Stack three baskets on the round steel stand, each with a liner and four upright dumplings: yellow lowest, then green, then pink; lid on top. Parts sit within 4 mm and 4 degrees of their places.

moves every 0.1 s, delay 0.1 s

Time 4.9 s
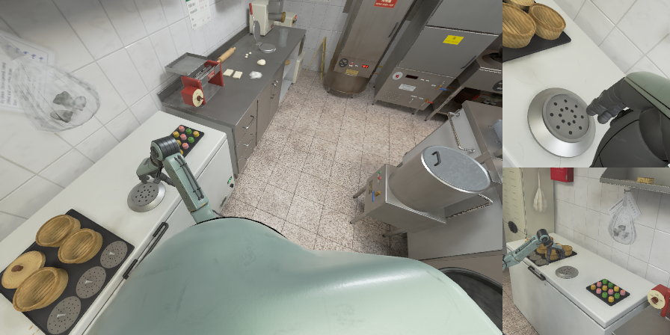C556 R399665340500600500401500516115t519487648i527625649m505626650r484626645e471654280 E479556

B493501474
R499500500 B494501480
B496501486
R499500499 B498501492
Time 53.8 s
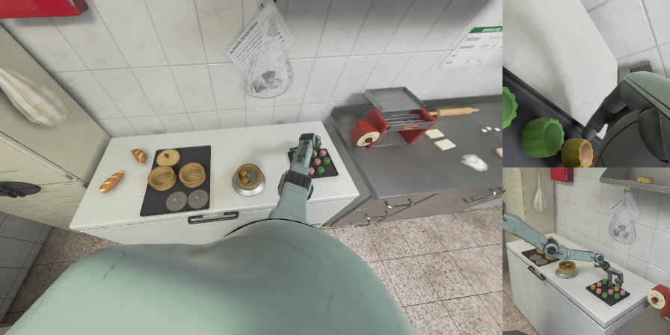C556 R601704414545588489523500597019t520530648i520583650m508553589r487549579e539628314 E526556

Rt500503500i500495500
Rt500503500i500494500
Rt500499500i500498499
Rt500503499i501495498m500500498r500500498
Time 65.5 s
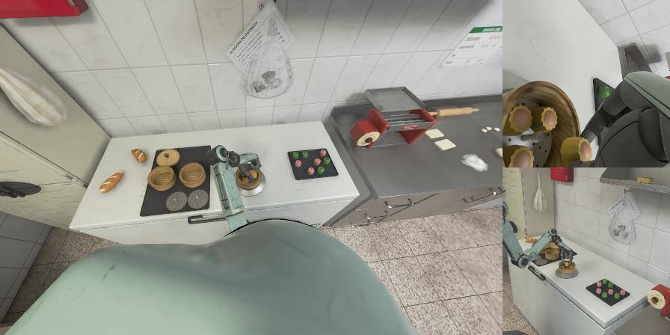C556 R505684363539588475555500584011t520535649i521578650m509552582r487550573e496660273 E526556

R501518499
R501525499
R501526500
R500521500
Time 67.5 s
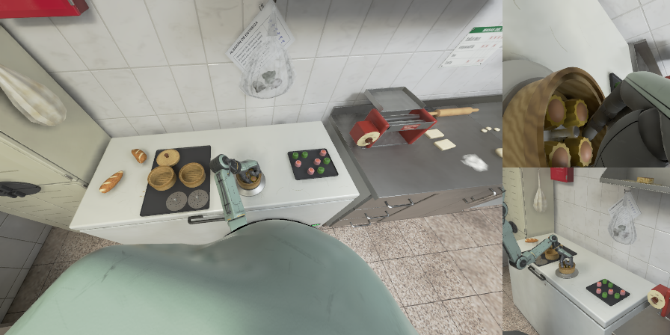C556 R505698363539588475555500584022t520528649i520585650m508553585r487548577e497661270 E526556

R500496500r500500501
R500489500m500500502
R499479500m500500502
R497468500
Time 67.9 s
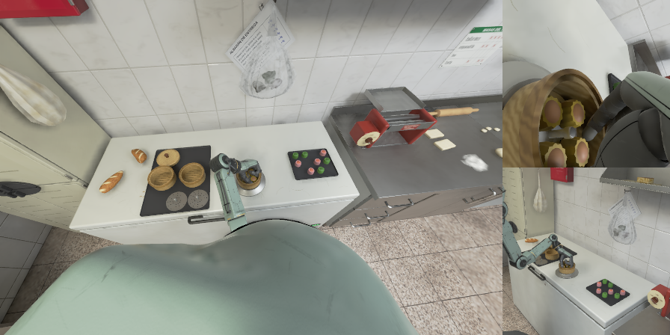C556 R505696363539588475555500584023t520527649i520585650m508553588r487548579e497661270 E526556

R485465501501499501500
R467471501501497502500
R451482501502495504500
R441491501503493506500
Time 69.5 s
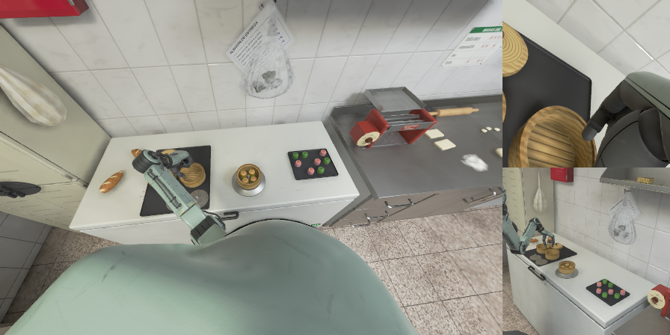C556 R411681366511599498516500599023t520527649i520585650m508553589r487548579e463646281 E526556

R438501502501493508500
R440502503501494507500
R451506502501496505500
R467510501
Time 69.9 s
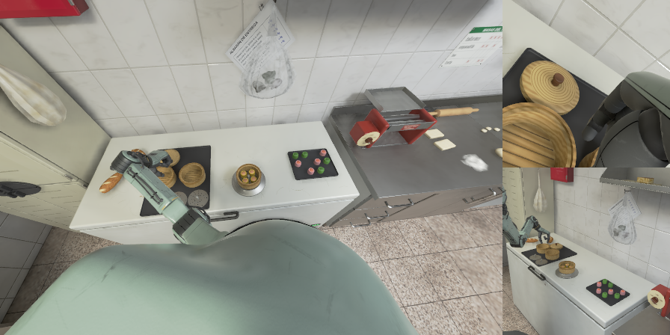C556 R386681367503600499507501600023t520527649i520585650m508553589r487548579e453639284 E526556

R483510501500499502500
R494505501
hold
Rt500501500
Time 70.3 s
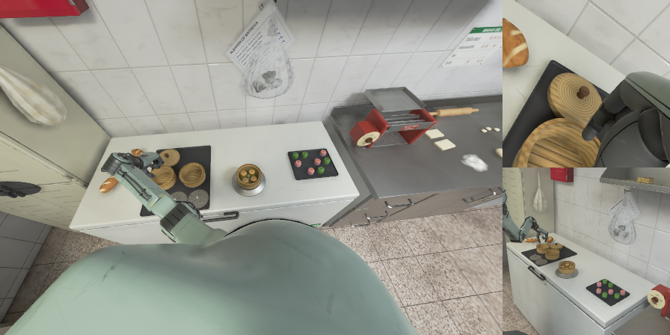C556 R377685367500600499505501600023t520527649i520585650m508553589r487548579e448634286 E526556

R501501500
hold
hold
hold
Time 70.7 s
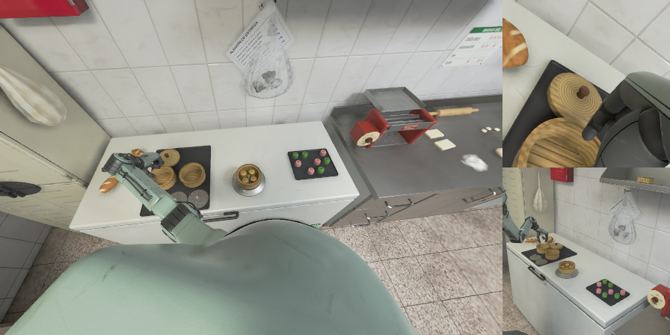C556 R377685367500600499505501600022t520527649i520585650m508553589r487548579e448634285 E526556

hold
Rt500497501i500504500m500500502
Rt499481502i500523498m499504512r500500507
Rt499456496i502545491m497533539r498511531
Rt500441483i505558480m496571541r496554554
Rt498451478i507545479m498591523r496597538
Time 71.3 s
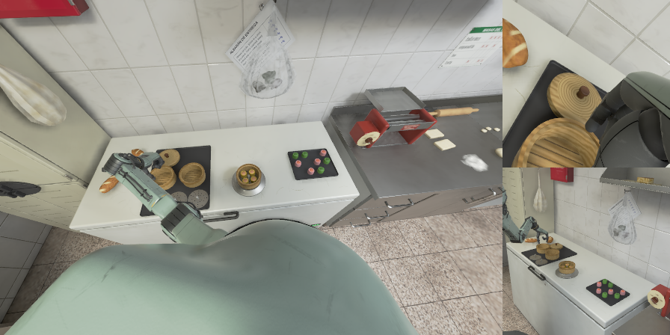C556 R377685367500600499505501600077t519497649i520619646m506568618r485552601e448634285 E526556

Rt497471481r499595509
R500500500t501489490i503510492
Rt502495495m501514494r501520490
Rt502498497r500505496
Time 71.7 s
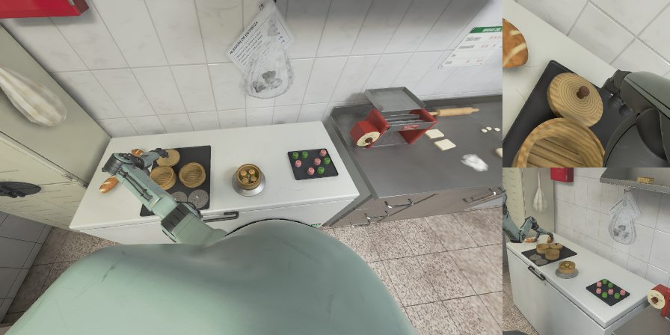C556 R377685367500600499505501600115t518458628i527654627m505649630r484653625e448634285 E526556

hold
R500504500t500504503i500497504m500497504r500496504
R500512500t500507507i500493507m500492508r500492508
R501520500t500510510i500490509m500489510r500489510
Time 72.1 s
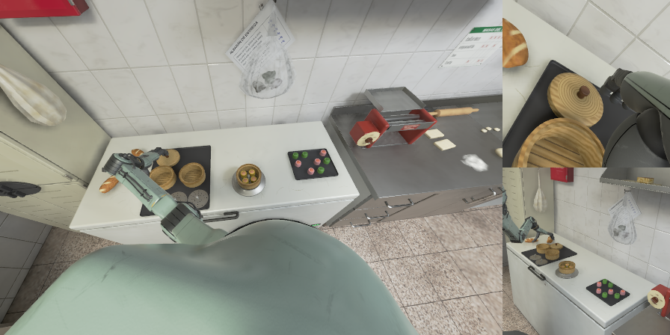C556 R377686367500600499505501600115t519457626i527655626m505655628r483655623e448634285 E526556

R501526500501501500500t500511509i500492508m500494505r500495505
R500526500t500505504i500495504m500495504r500495504
R500520500i500496504m500497503r500497503
R500512500
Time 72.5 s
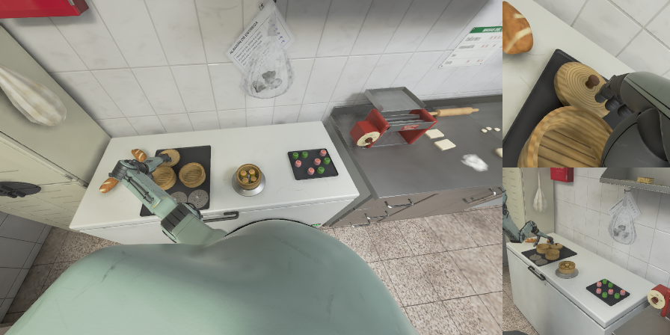C556 R377697367500600500506500600115t519468637i527644637m505645637r484645633e448634285 E526556

Rt500501500
hold
Rt500499499i500498500m500499500
Rt500501501i501500500
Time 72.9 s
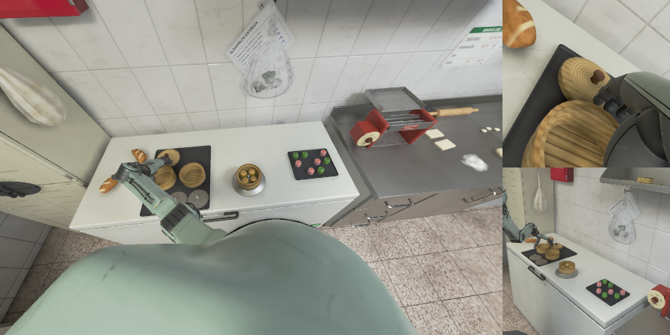C556 R377699368500600500506500600115t519469637i527642639m505643639r484643635e448634285 E526556

hold
Rt500501501
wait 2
Rt500504502i500494504m500497503r500496503
Rt500507504i500491506m500493505r500492505
Rt500510506i500488507m500490507r500489507
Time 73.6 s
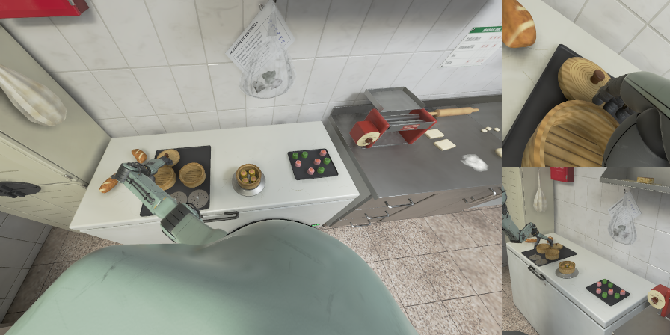C556 R377699368500600500506500600115t519472639i528639641m505640641r484641636e448634285 E526556

Rt500509506i500489507m500489507r500489507
Rt501502502i500493504m500489506r500489506
Rt501494495i499497501m499500500r500494503
Rt500501498i499494501m500501498
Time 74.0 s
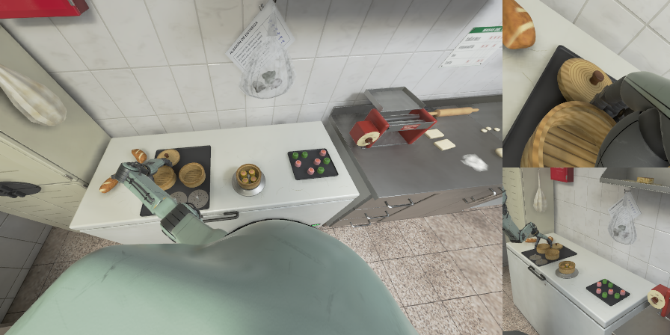C556 R377699368500600501506499600115t520475642i528632646m505630649r484627645e448634285 E526556

Rt499510502i499493502m500501498
Rt500517505i500492502m500495500
Rt500513505m500495501
Rt500511503i500488504m500493502r500498500
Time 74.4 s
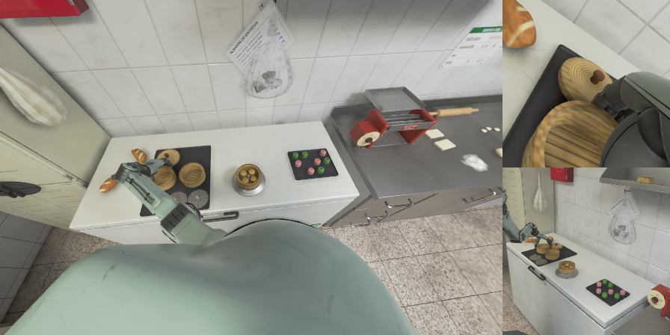C556 R377699368500600500506500600115t520480643i527632645m505631646r484627645e448634285 E526556

Rt498509502i500487505
R500497500r500495501
R500490500i500486505
R501478500
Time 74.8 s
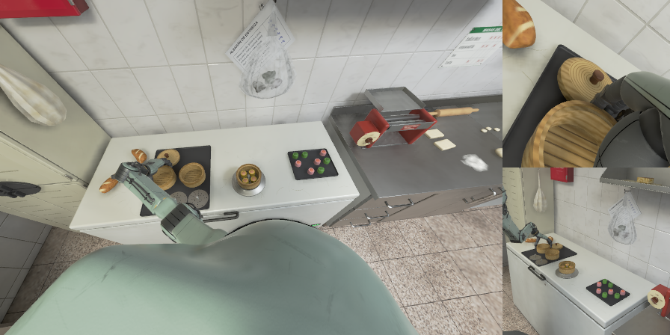C556 R377698367500600500506500600115t520481643i528632646m505631647r484625645e448634285 E526556

R504463500
R512455500500499500500t496509501r501497501
R521455500
R528459500499499500500
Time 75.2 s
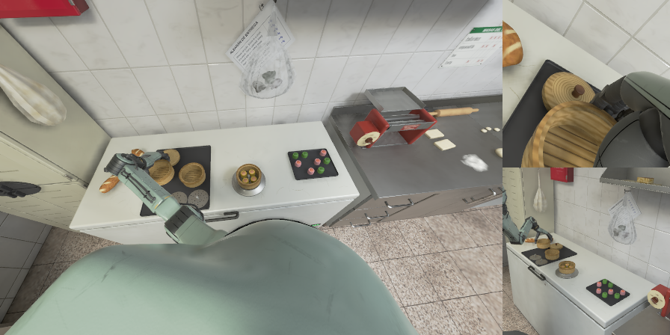C556 R382680367499600501505499600115t520480643i528632646m505631647r484625645e452638284 E526556

R537464501
R546470500500499499500
R554478500500498499500
R560484500
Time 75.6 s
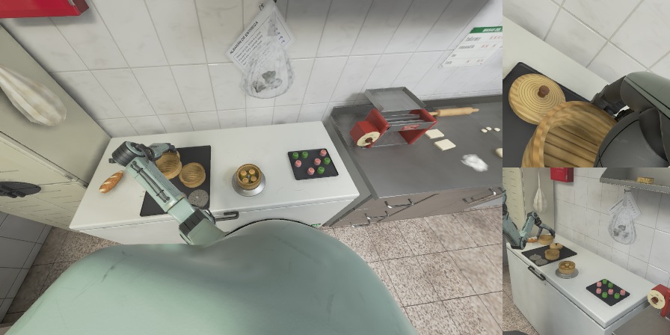C556 R398667367499600501504499600115t519480643i528632646m505631647r484625645e459643283 E526556

R563491501499499499500
R564496501499499499500
R564500500499499499500
R564503500500499499500
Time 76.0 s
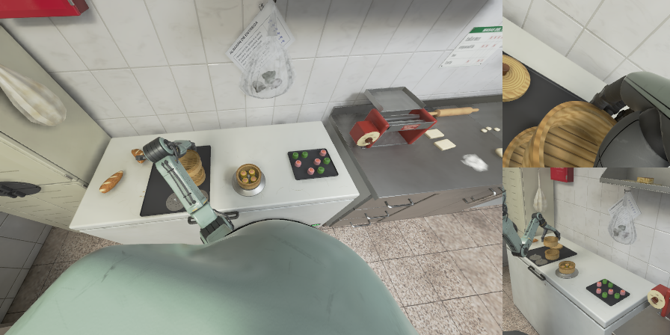C556 R425664367499600500502500600115t519480643i528632646m505631647r484625645e474652281 E526556

R564505500500499500500
R564507500499499500500
R563509500499499499500
R563511501500499499500
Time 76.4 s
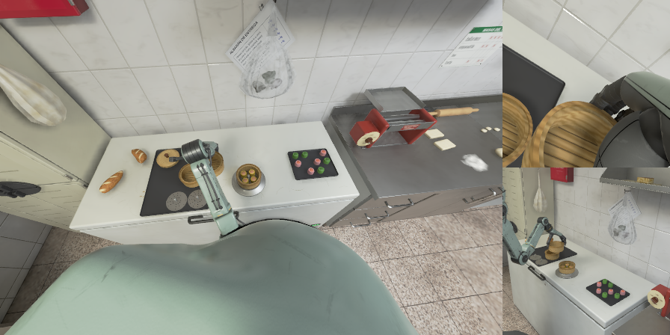C556 R453666367499600500499500600115t519480643i528632646m505631647r484625645e489658275 E526556

R562511500500499499500
R562510499500499499500
R560510500500499499500
R555512500
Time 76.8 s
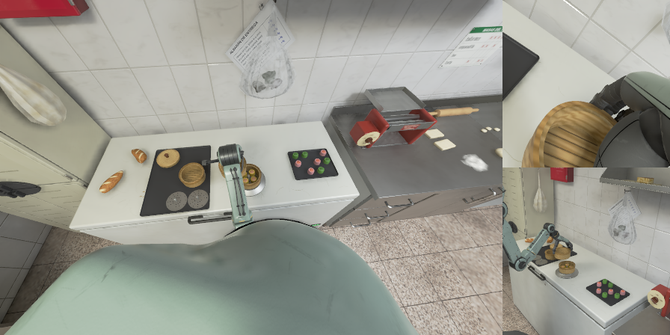C556 R481671367499600500497500600115t519480643i528632646m505631647r484625645e501662268 E526556

R541513500
R526515500
R512511500
hold
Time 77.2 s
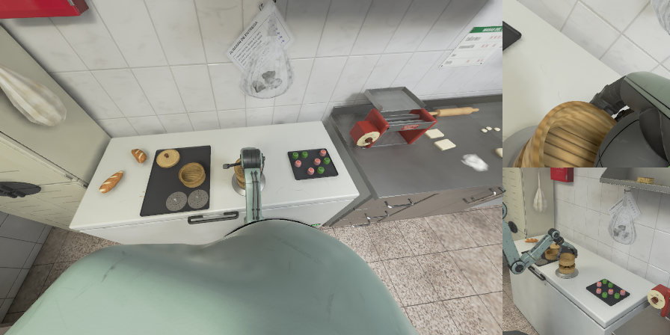C556 R497677367500600500497500600115t519480643i528632646m505631647r484625645e506664263 E526556

hold
hold
R500505501501500501500t496509502i499487504m501493501r501496501
R500509501501500503500
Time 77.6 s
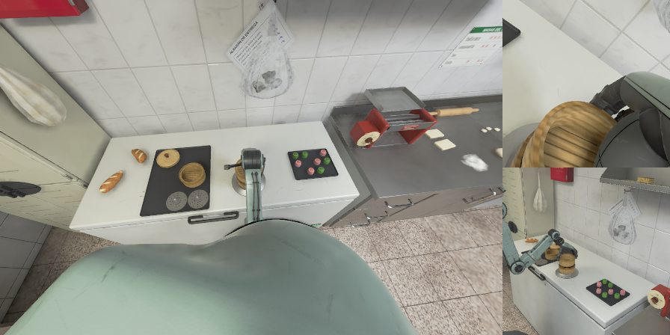C556 R497678367500600500497500600115t519480643i528632646m505631647r484625645e506664263 E526556

R500510500
R500508500
hold
R500501500t498510502r500496501
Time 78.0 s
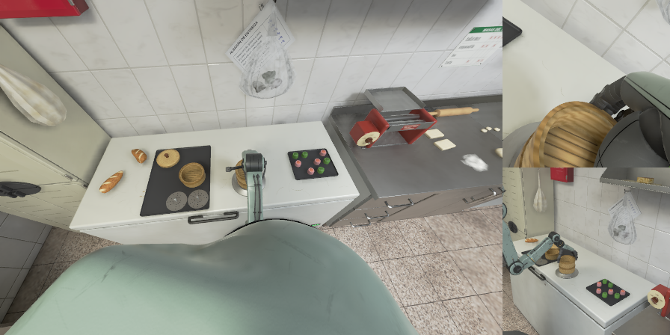C556 R497682367497600501497499600115t518480643i528631646m506631647r484625645e507664260 E526556

hold
R500501500
Rt498509503i499491503m500495501r500497501
Rt498503501i500497501m500498500r500499500
Rt500500499i500501500m500501500r500501500
Rt500500499
R500501500t500499499i500500499m500501499r500501500
Rt498499500r500501500
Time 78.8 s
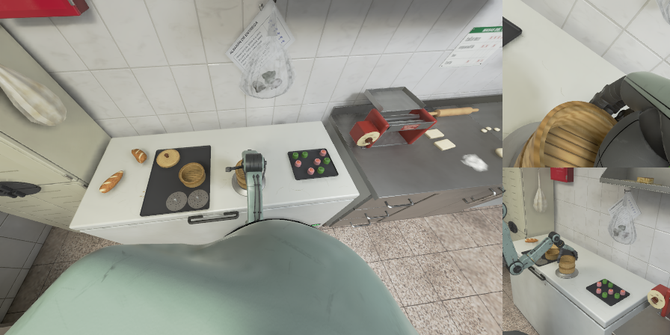C556 R497682367497600501497499600115t518478642i529635645m506632647r484627645e507664260 E526556

Rt500497498i500502498m500503497r500503499
Rt504493496i499507494m500507495r500508496
Rt502493496i499507495r500509494
Rt500497498i499504497r500508494
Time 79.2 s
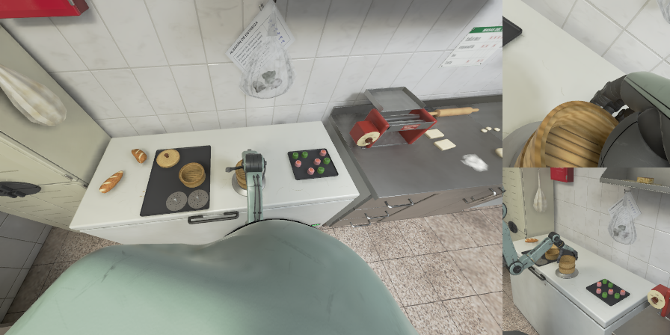C556 R497682367497600501497499600115t519474640i528636643m506635644r484630644e507664260 E526556

R500499500t499501500r500507495
R500492500t500502502
R500484500t500502501
R500477500
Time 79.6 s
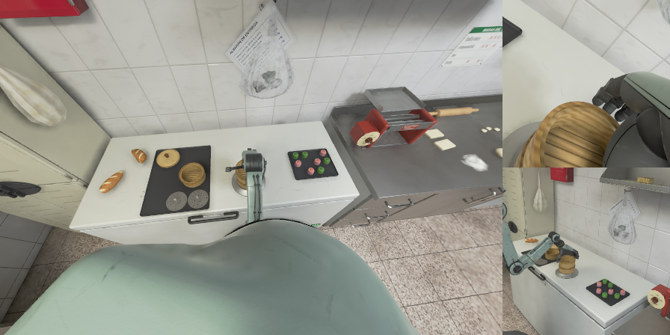C556 R497680367497600501497499600115t519472639i527640640m506640641r484640637e507664262 E526556

R500473500
R500477500i500499500
R500483501
R500491500
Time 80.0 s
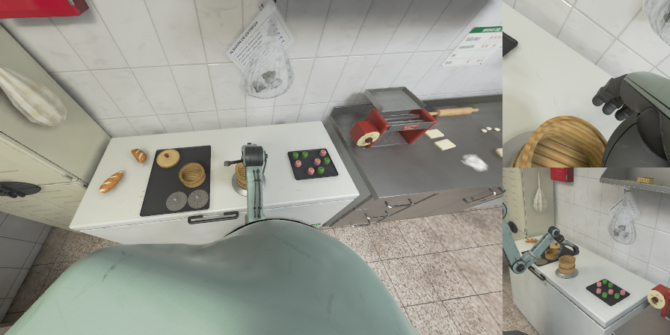C556 R497670367497600501497499600115t519473639i527639640m506640641r484641637e507663267 E526556

R500497500
hold
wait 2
Rt500501501i498498502m499492502r500498501
Rt502505504i496494505m499461500r499478503
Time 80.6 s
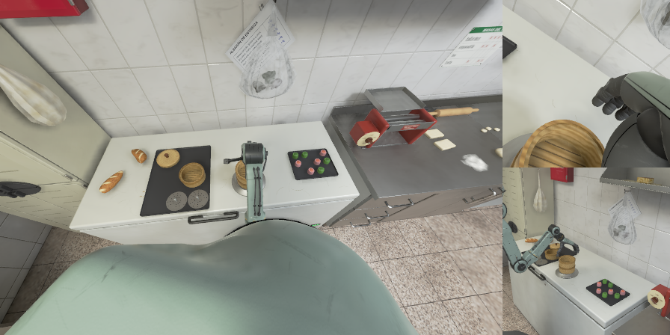C556 R497668367497600501497499600115t519473639i527639640m506640641r484641637e507662268 E526556

Rt501510507i494489507m501426476r500429490
Rt501512507i494488506m503427452r502415459
Rt502511505i496491504m502457456r504438442
Rt499505502m502486472r503477459
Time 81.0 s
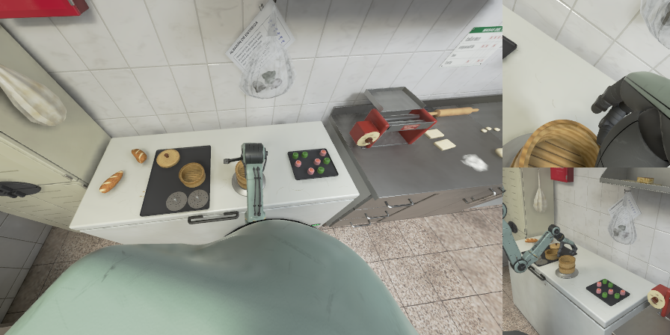C556 R497668367497600501497499600097t520482645i521629647m506567619r484571626e507662268 E526556

Rm501497489
Rr500500493
R498500499t499507501i500498500
R490502496t500510501i500495501
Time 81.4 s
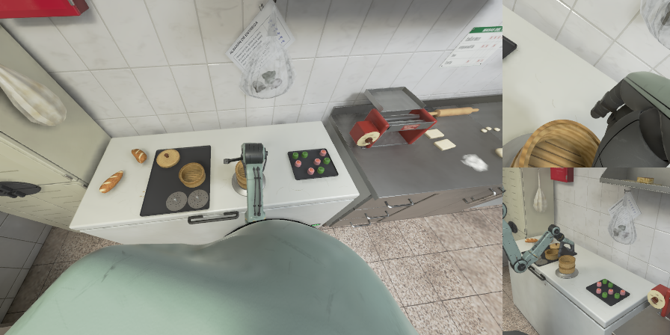C556 R497668367497600501497499600083t520486647i519625648m508553590r487548584e507662268 E526556

R479504493500499500500t500512501i500493501
R465507488500496500500t500511500i500491501
R454510483500494500500t500511500i500490501
R448511481501492499500t500511500i500490500
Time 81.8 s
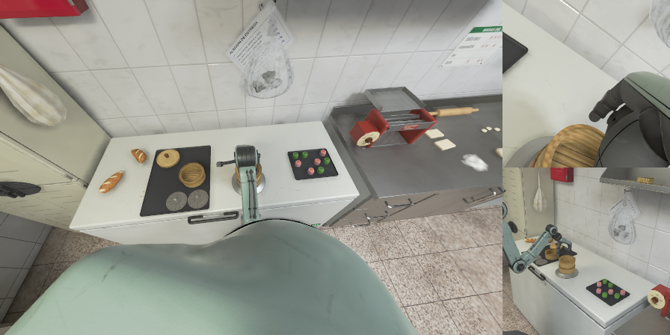C556 R488670364497600501495499600066t520500649i520617650m508553590r486549580e504663264 E526556

R446511481501491500500t500511500i500489500
R445512481500491500500t500511500i500489500
R445512481500491500500t500511500i500489500
R445512480500491501500t500510500i500489500
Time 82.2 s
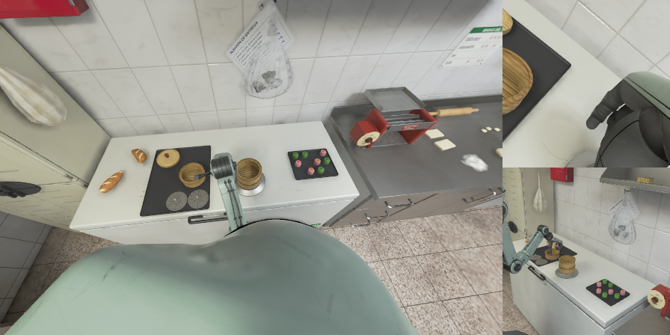C556 R461676355499600502480498598043t519515649i520601650m508553590r486549580e500664258 E526556

R445512480500491501500t500509500i500489500
R445511481500491500500t500508500i500489500
R445511481500491501500t500509500i500489500
R446512481500492501500t500508500i501490500
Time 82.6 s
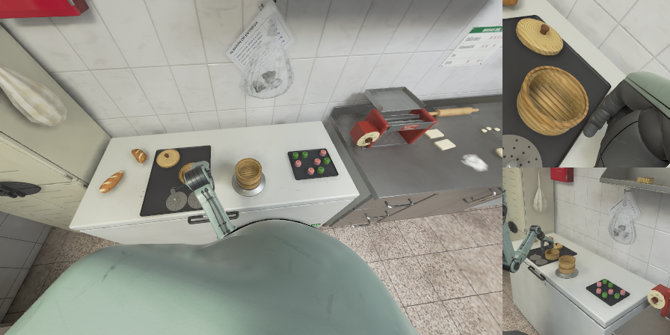C556 R440680347500600502469498595027t519525649i520589650m508553590r486549580e496664257 E526556

R446512481500492501500t500502499i500495499m500500499r500500499
R448511482501493501500t500498500i500499500r501500500
R454513484500494501500t500501500i500498500
R467514489i500498500
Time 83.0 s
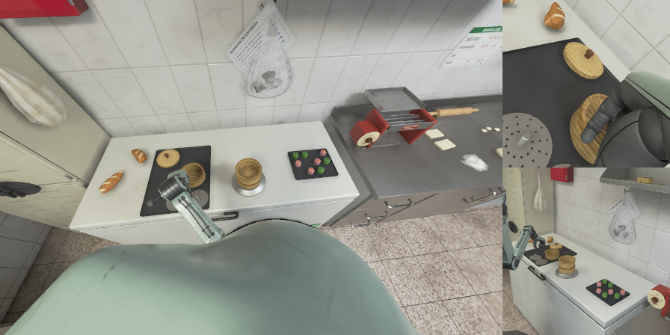C556 R416686339499600502458497591017t519530648i520581650m508553589r486549580e490663257 E526556

R481514494500499501500t501510498i501490498m500500497r500500497
R492509497t500501500i500499500m500500501r499500500
Rt500503500i500498500m500500501r499500500
Rt500507499i501494499m500500498r500500498
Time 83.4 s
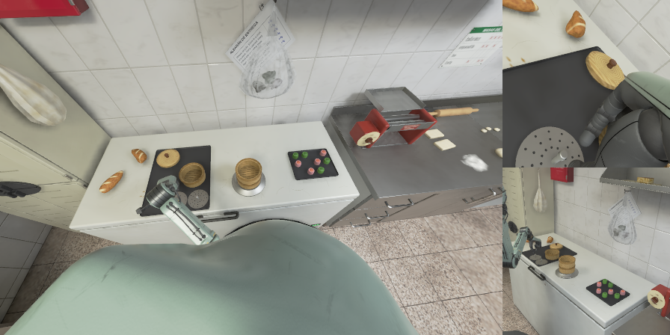C556 R405691335499600502455497589010t520535648i521576649m508553588r487549579e487663257 E526556

Rt500499500i500501500m500500501r500500501
R500502501t500497501i500504501
R496511502i499506501
R492519503
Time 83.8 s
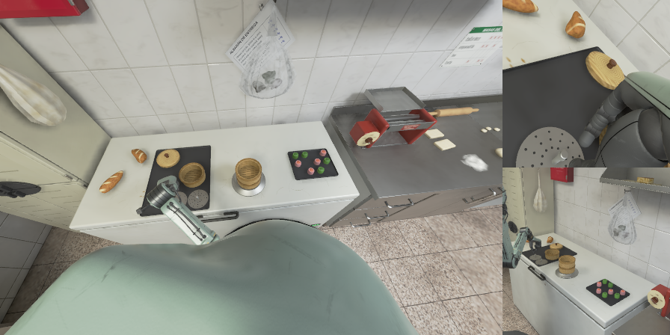C556 R405692335499600502455497589009t520536648i521576649m508552589r487549579e487663257 E526556

R494522502
R498521501
R500513500
hold
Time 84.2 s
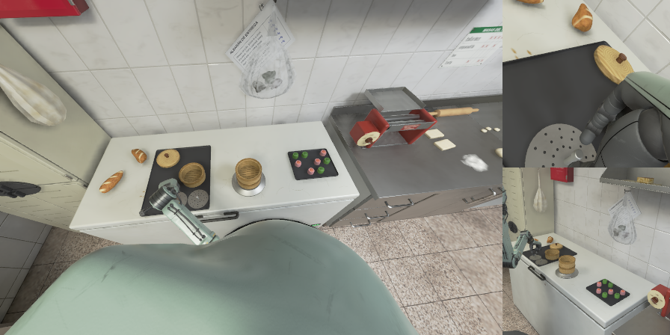C556 R403701336499600502455498589012t520534649i521578650m508553590r486549580e487663257 E526556

hold
Rt500503500
Rt500507500i500496501
hold
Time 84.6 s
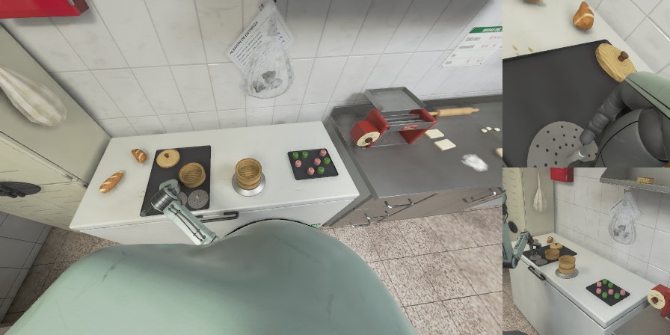C556 R403702336499600502455497589011t520535649i521578650m508553590r486549580e487663257 E526556

Rt500506500i501495500
Rt500505500i501494500
Rt500505500i501493500
Rt500505500
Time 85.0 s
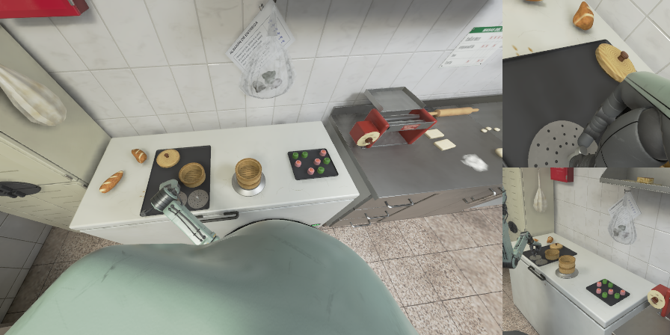C556 R403702336498600502455497589000t520542649i521571651m508553590r486549580e487663257 E526556

Rt500503498i500496498m500500499r500500499
Rt501507497i501493497m500500496r500500496
hold
R500499500t500508498i501493498m500500496r500500496
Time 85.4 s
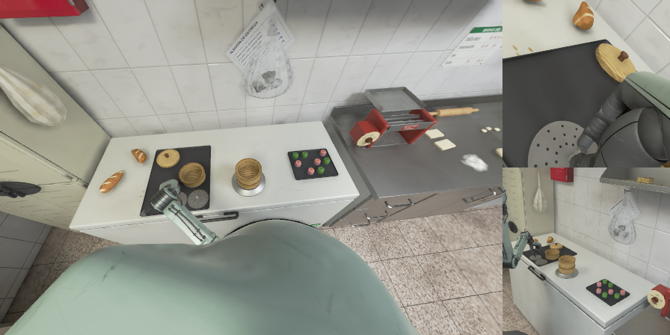C556 R403702336499600502455497589000t520543649i521570650m508553587r486549577e487663257 E526556

R500493500m500500496r500500497
R501484501m500500496r500500497
R507470503500501500500i501492498m500500496r500500497
R516460505500503500500m500500496r500501497
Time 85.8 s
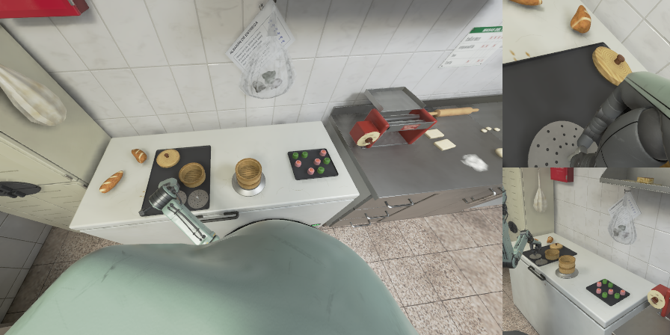C556 R405695337498600502455497590000t519543649i521571650m508553582r486549573e487662258 E526556

R531457510500505500500
R545461515499507499500m500501497r500501498
R553469517499508499500
R557476519500508499500t501508498r500501498
